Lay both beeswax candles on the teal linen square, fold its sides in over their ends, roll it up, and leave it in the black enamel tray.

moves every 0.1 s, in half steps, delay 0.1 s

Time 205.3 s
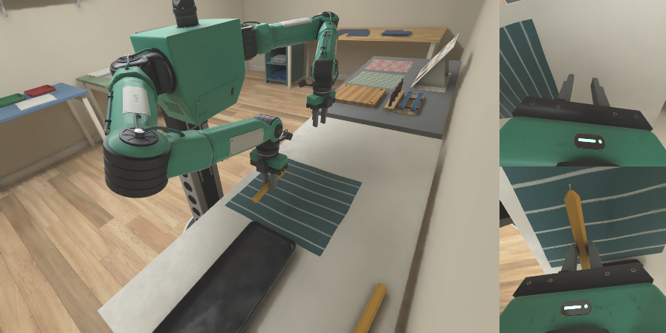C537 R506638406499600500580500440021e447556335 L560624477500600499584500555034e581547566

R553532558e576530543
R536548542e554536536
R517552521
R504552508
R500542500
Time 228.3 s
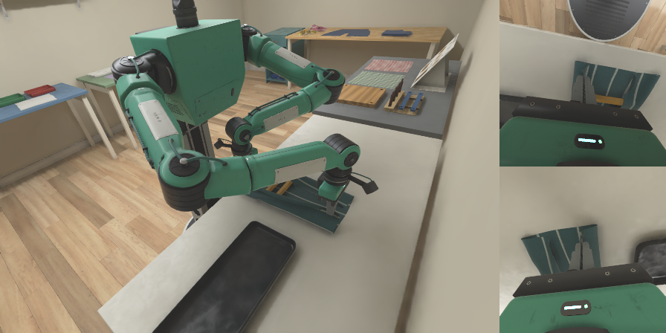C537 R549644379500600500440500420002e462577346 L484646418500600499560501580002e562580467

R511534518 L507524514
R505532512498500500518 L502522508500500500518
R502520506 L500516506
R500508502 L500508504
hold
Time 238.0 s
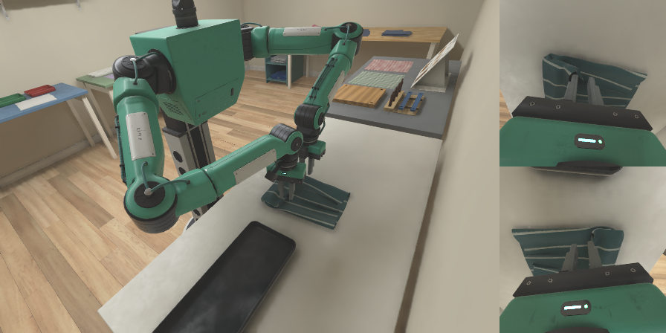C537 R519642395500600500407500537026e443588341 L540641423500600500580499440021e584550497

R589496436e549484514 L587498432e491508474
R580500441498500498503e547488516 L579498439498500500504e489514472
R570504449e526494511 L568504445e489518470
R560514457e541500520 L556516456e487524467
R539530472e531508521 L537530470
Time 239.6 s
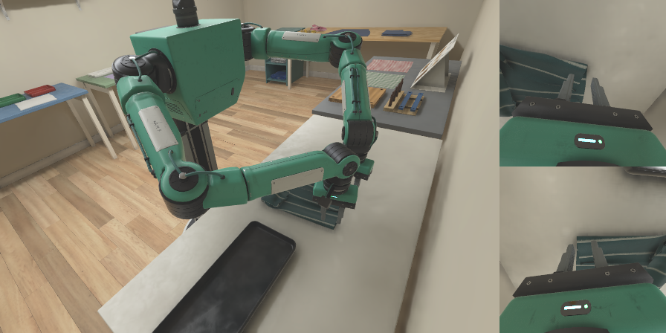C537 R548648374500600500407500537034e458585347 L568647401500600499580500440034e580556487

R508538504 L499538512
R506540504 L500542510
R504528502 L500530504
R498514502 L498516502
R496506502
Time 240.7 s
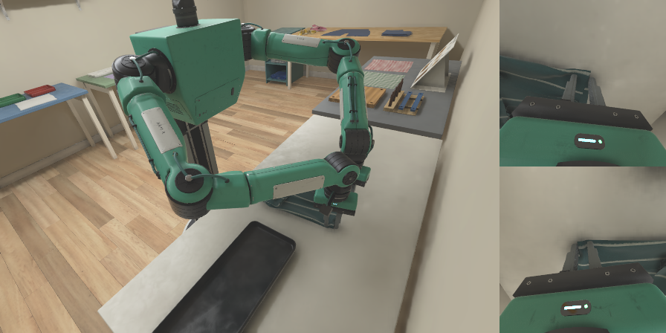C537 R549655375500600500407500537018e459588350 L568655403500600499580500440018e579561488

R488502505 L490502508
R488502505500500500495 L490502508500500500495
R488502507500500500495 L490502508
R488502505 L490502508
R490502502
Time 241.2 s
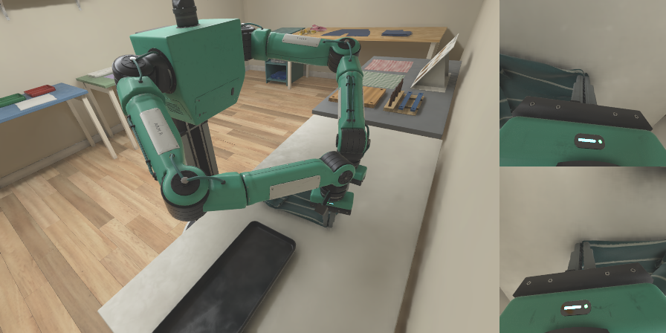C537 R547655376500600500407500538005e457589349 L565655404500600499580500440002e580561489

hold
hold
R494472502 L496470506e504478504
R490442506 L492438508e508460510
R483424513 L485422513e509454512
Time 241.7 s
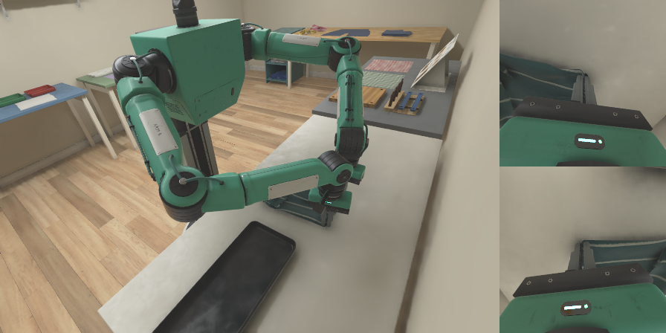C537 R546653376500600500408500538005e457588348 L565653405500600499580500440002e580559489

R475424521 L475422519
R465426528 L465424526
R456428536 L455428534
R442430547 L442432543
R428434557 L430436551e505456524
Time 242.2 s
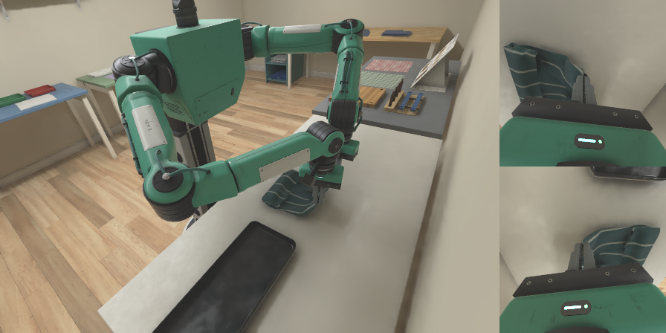C537 R538634382500600500408500538005e453581343 L557633411500600499580500440002e583546495

R413446568e473486483 L415446562e505458520
R405458576 L407458568e503472518
R397474580 L399474572e503482512
R394492585 L395494577e498492498
R393514583 L397514576
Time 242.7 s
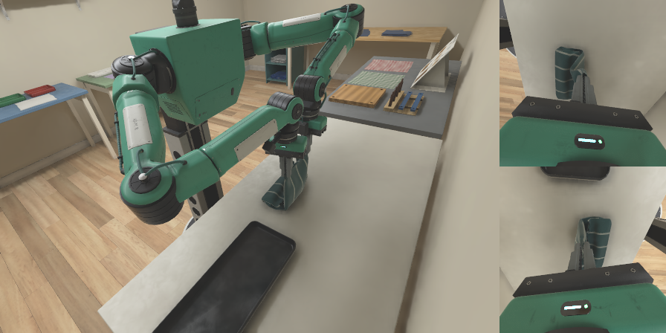C537 R514621400501600500407501538005e445578339 L535620427500600499580499440002e584537501

R399530580 L401528572
R411544572 L413542562
R421552561e471590533 L424552553
R434560549e458610546 L438560545
R446566540e456592542 L450564538
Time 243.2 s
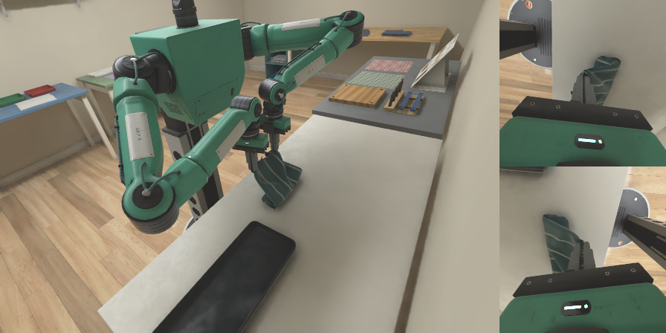C537 R489629419500600500407500538005e439592342 L510629445500600499580500440002e583543494

R459568532e461560530 L459568530
R471566523500498500500 L471566521
R481564515 L483564515
R488562511500500500515 L490560508500500500518e490544490
R494540504 L494540504e494526494
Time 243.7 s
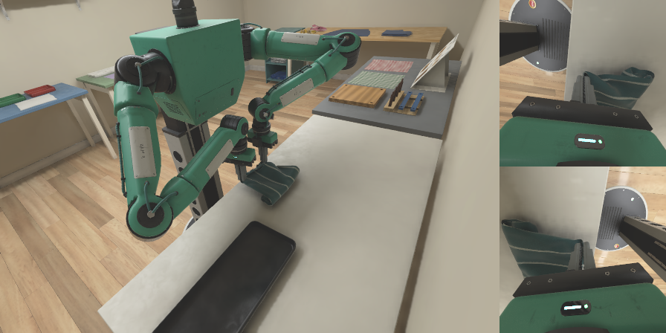C537 R479645426500600500407500538005e429609350 L501645452500600499580500440002e580559488

R498516502 L498516502
L500504502
hold
hold
hold
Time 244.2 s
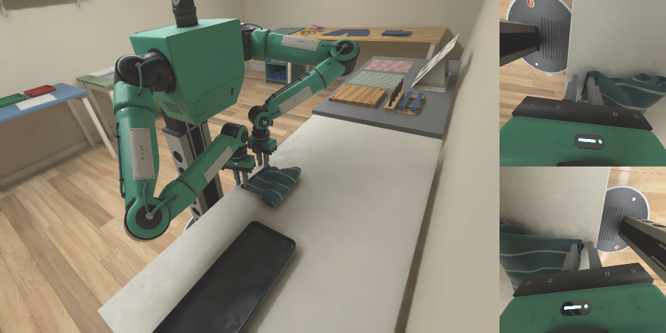C537 R479653427500600500407500538020e427610351 L500653452500600499580500440020e579562487

R500488502 L498468502
R502476502500498500500 L502438504500500500503
R504468502498488500500 L515416511
R508466502498472500500 L531412525500500500510
R516462503500446500500 L564436543e532430595
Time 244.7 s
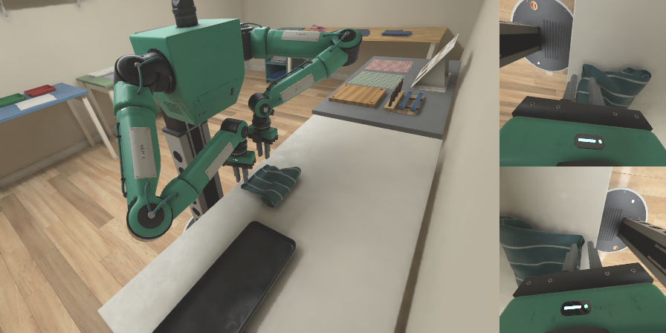C537 R479648426500600500405500531020e429609350 L502639454500600499580500440031e581554489

R524462503500424500500 L591468560500500500510e536446637
R536466502500414500500 L599488568e529462655
R546474504500414502513 L595498566500500500508e517474653
R550484504500414502500 L583500557e504480634
R554490502500414500517 L572498549e495484616
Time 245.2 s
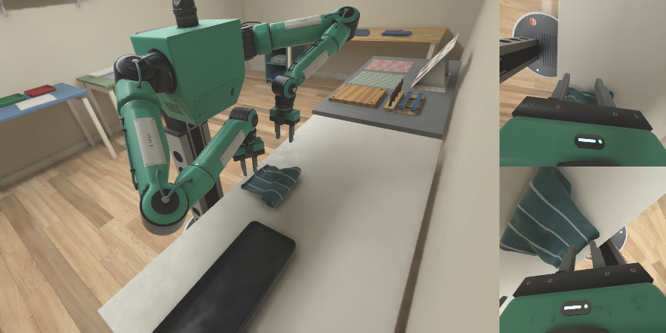C537 R489640427500600500408499461033e442598346 L526633469499600499580500440050e588541524

R554496500500414498500 L560498541e490496601
R552498500500414498511 L550498534e488516589
R550498500500414500500 L529500519e492522554
R546498500500414500512 L508500506
R542498498500414500500
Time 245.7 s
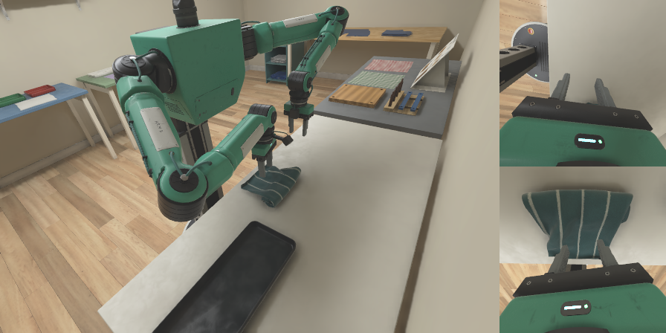C537 R503639427500600500465500406066e456587347 L539633478499600499580500440050e586542550

R538500498500412500511
R536498500500412500500
R534498503500414500511
R532496501500414500500
R528498501500416498500
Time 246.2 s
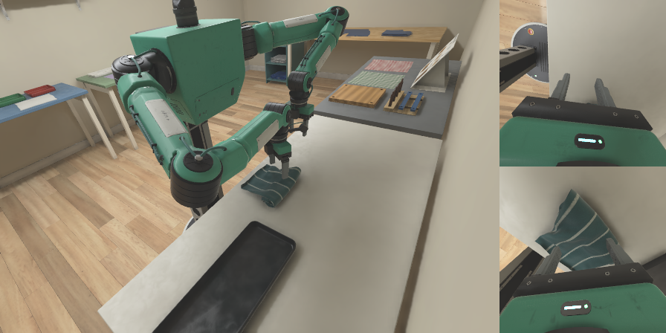C537 R514639428499600499545500411090e465578348 L539633478500600499580500440050e586542550

R526498499502432498500
R520498499502454500500
R512498499500476500500 L496498500
hold
hold
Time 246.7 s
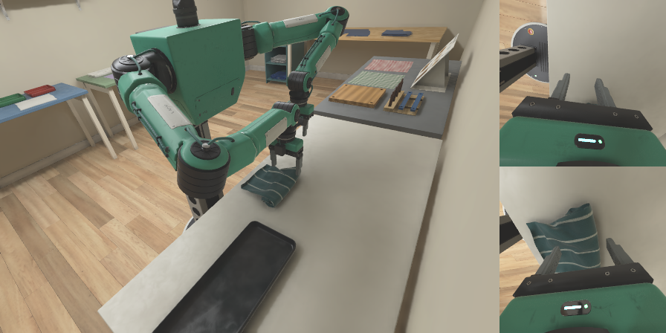C537 R520639428500600500580500440090e469574350 L539633478500600499580500440050e586542550

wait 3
R496498498 L498498498
hold
L496498498
hold
hold
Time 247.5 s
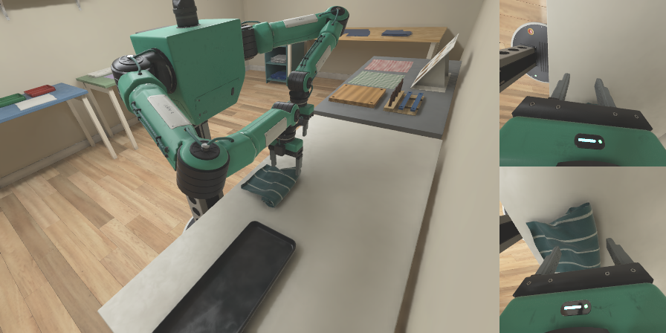C537 R520639427500600500580500439090e469574350 L539633478500600499580500440050e586542550

R483508487500498500500
R473520473500496500500
R471534469500494500500
R475544473e471512485
R483546485500496500500
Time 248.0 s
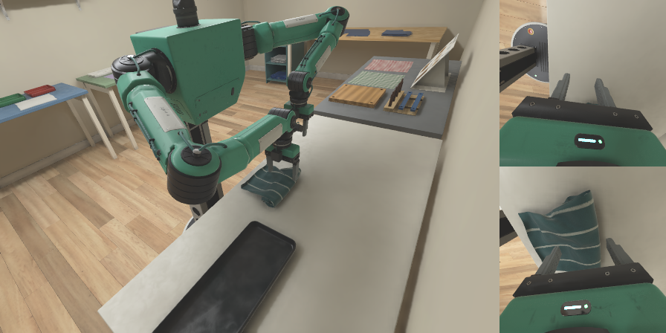C537 R516643423500600500581500442090e464575347 L539633477500600499580500440050e586542550

R492544494
R496538498
R498528498
R498514500
R498504500
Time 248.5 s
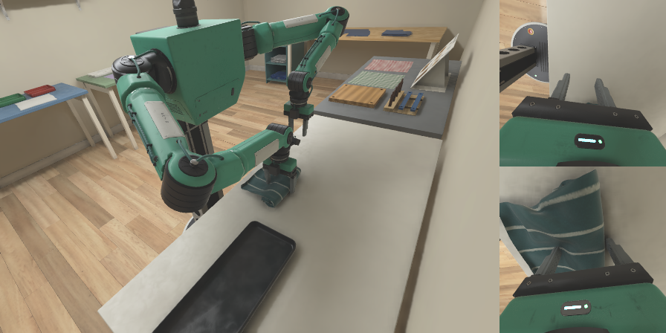C537 R514655421500600500582500443090e461580346 L539633478500600499580500440050e586542550

hold
R498500500500500498460
R498500500500500498460
R498500500500500500460
R498500500500500500490
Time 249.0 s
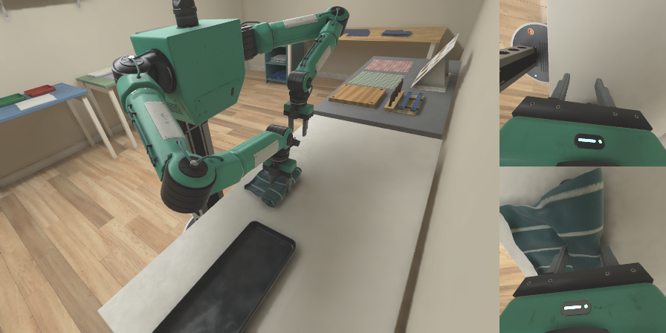C537 R514655421500600500582500443048e461580346 L539633478500600499580500440050e586542550

R498500500498500498490
R498500500498500498490
hold
hold
R498500500500500500493
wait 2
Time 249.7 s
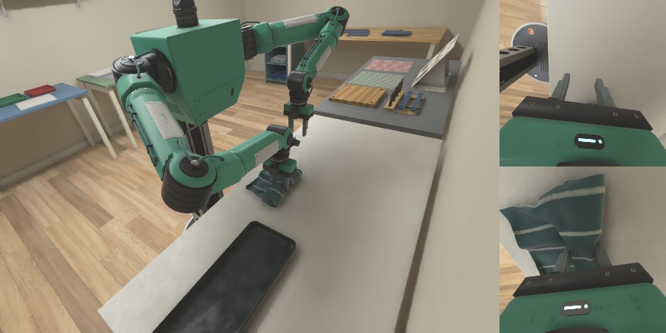C537 R514655421500600500582500443043e461580347 L539633478500600499580500440050e586542550

R498500498500500498504
hold
R498500500
hold
hold
R502484498500500500506
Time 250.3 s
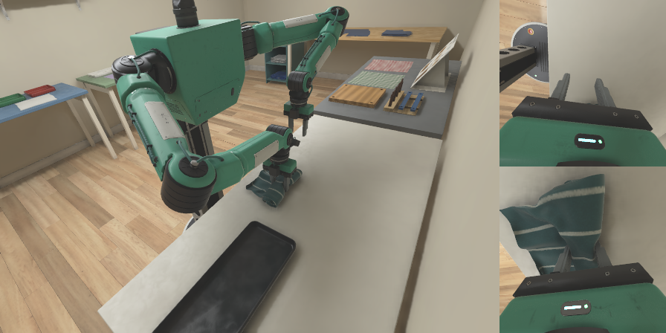C537 R514655421500600500582500443042e461580346 L539633477500600499580500440050e586542550

R504466494
R508444492
R512426489
R513410481
R511404472
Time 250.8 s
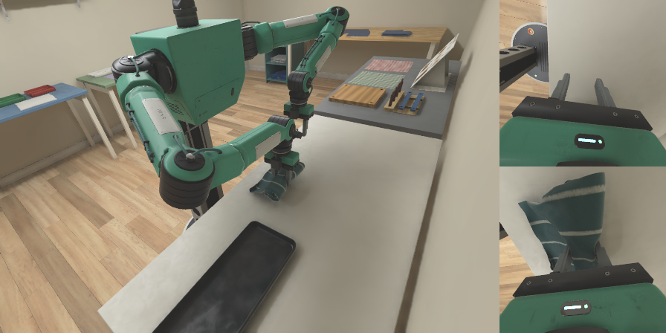C537 R516644419500600500582500443043e461574345 L539633477500600499580500440050e586542550

R500412450
R489430428
R476458409e426464461
R468480401500502500500e416474464
R464492399e411484468
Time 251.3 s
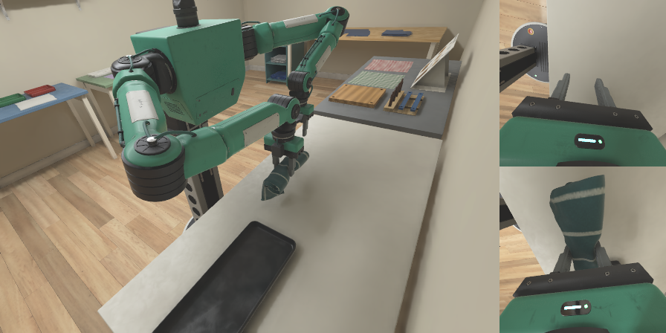C537 R515625403500600500582500443043e450561337 L539633478500600499580500440050e586542550

R464496399e411488474
R464498401500502500500e413492480
R464500399e419490485
R464500401498502500500
R464498399
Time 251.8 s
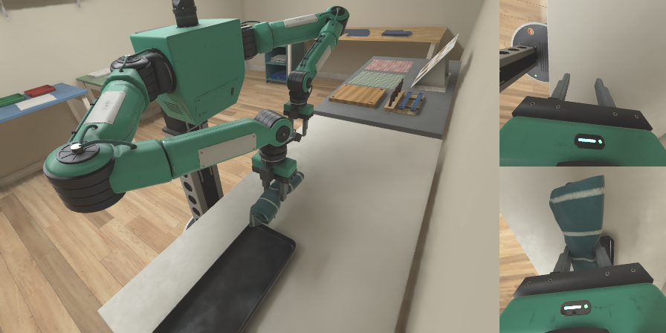C537 R506624376500600501581501442043e426558330 L539633477500600499580500440050e586542550

R464496399
R464496401500502500500
R464498401
R466498401
R466498403498502500500e462492504
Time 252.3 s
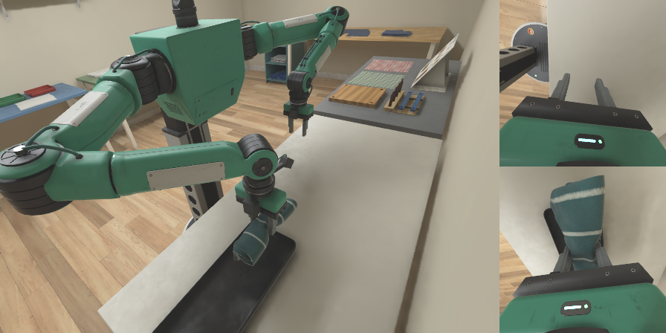C537 R497624348500600501581500441043e406556329 L539633477500600499580500440050e586542550

R468498411e468492503
R471498423e474496503
R475496433e480500503
R480494445500502500500e492494500
R482496457e494494500
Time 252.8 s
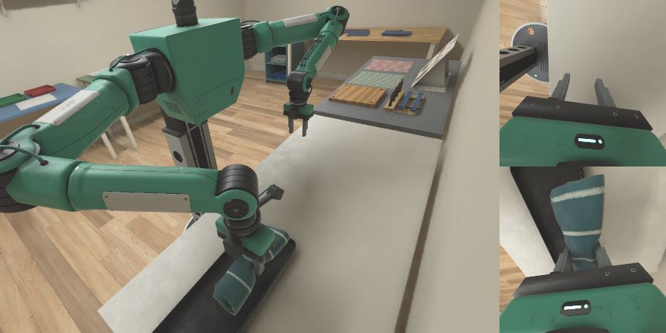C537 R489624325500600500580500440043e397554330 L539633477500600499580500440050e586542550

R491496476e500502500
R498496494498500500500
hold
hold
hold
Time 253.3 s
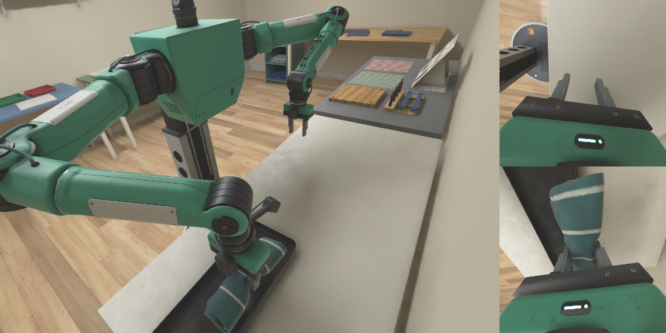C537 R487624318500600500580500439043e395554330 L539633477500600500580500440050e586542550

hold
R500496504
R500496506
hold
hold
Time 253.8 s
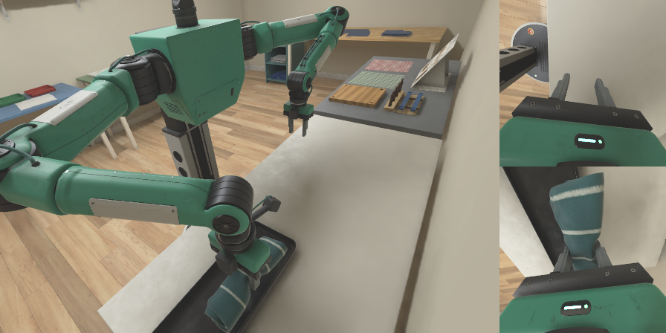C537 R488624319500600500580500439043e396554330 L539633477500600500580500440050e586542550

hold
hold
hold
hold
hold
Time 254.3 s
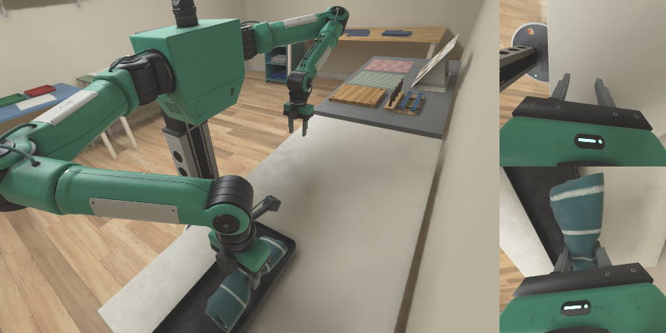C537 R488624319500600500580500439043e396554330 L539633477500600500580500440050e586542550

hold
hold
R498516504
R494534506
R487540513
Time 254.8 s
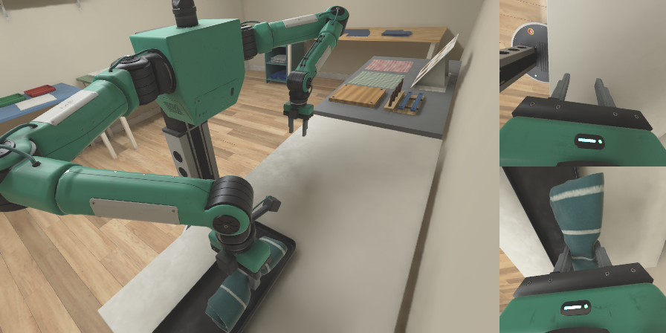C537 R488626319500600500580500439043e396554330 L539633477500600499580500440050e586542550

R477538519
R471532523
R467528525
R465528528
R467530527
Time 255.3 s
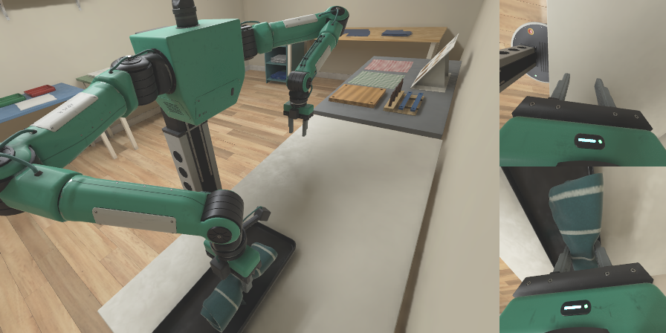C537 R482636324500600500580500439043e391557331 L539633477500600499580500440050e586542550

R471534523
R475538519
R481540517
R487540513
R488536511
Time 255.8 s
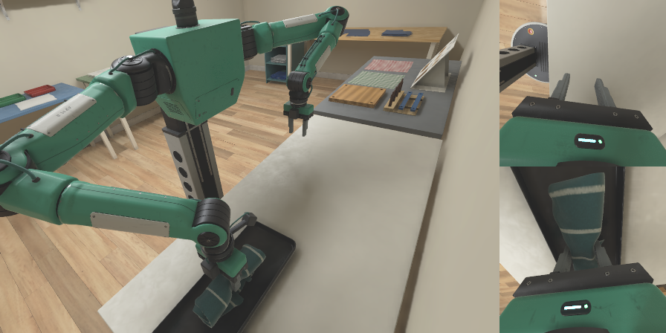C537 R474646329500600500579500439043e386560333 L539633477500600499580500440050e586542550

R490528508500500500527
R494516504
R498506502
hold
hold
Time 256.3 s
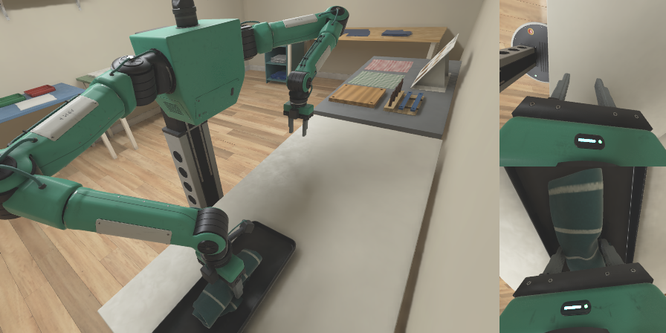C537 R473653330500600500579500439070e386562333 L539633477500600499580500440050e586542550

hold
hold
R498474502
R498450502e490482500
R498430500e488474501
R496420498500500500507e482476503
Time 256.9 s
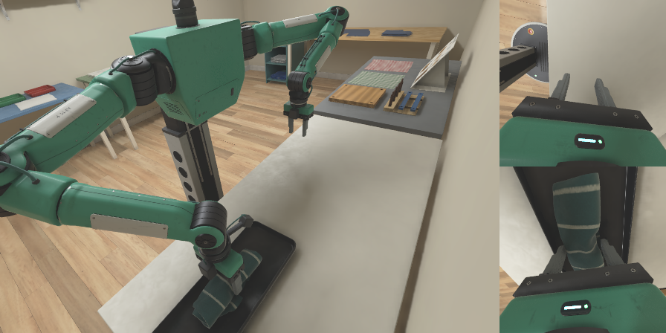C537 R472647330500600500580500439070e385560333 L539633477500600500580500440050e586542550

R490416490e478478505
R483420485500500500507e474478507
R477432475e476480507
R473444471500500500507
R473456471
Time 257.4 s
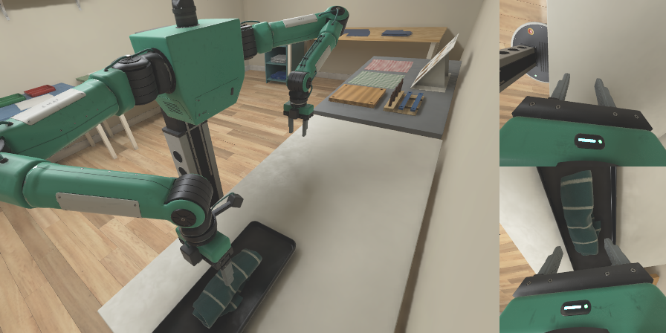C537 R468627325500600500579500439090e378553335 L539633477500600500580500440050e586542550

R475466475
R485480487
hold
hold
hold
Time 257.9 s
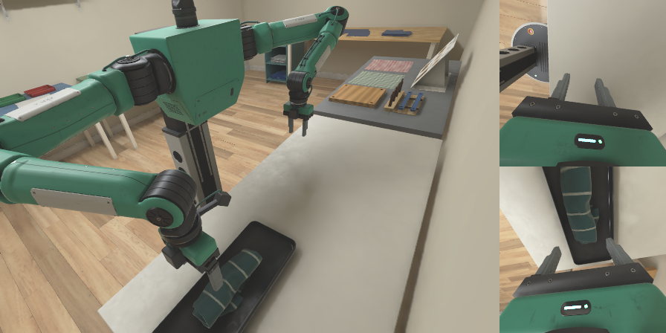C537 R464621321500600500580500439090e373552337 L539633477500600500580500440050e586542550

hold
hold
hold
hold
hold
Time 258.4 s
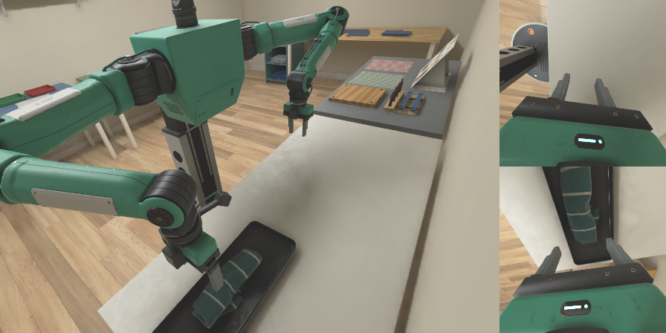C537 R464621321500600500580500439090e373552337 L539633477500600500580500440050e586542550

hold
hold
hold
hold
hold
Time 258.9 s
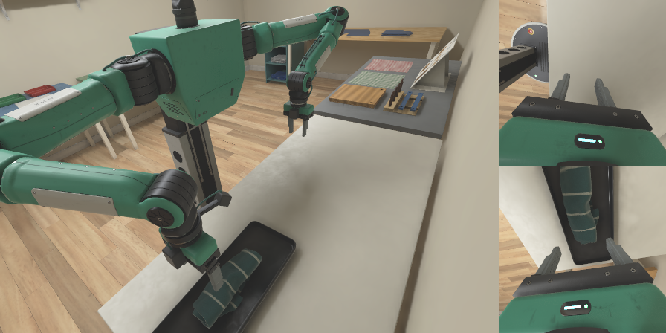C537 R465621321500600500580500439090e373552337 L539633477500600500580500440050e586542550

done
